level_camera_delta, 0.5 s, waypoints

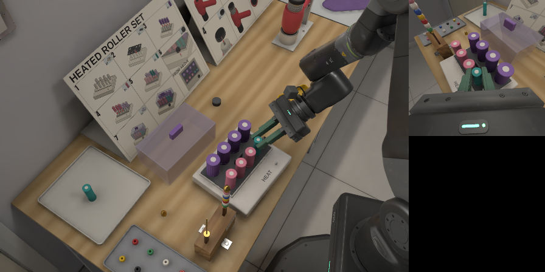R 138 828 540, -75 58 -31, -38 1 93, 20. Base. Camera 943, 0 83 56, 100 0 0

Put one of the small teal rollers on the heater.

R500513500501500500515 B500500500
